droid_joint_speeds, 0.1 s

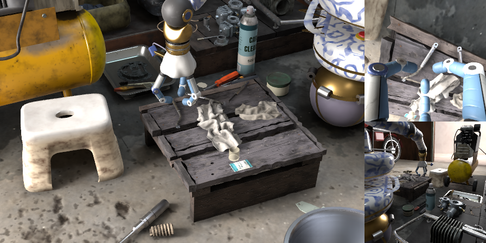R joints -29 94 52 40 -61 64 -153, 497 440 157, -1 0 -100, -81 -59 1, 32, tips 0 -24 133, 21 12 132, -20 12 132. Torso joints 20. Camera 96 1544 949, 27 -76 -59, -94 -33 0

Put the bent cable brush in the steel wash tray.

[-0.09, 0.17, -0.02, -0.24, 0.02, -0.04, -0.10, 0.78, 0.000, 0.000, 0.000, 0.000, 0.000, 0.000, 0.000, 0.000, 0.000, 0.000]
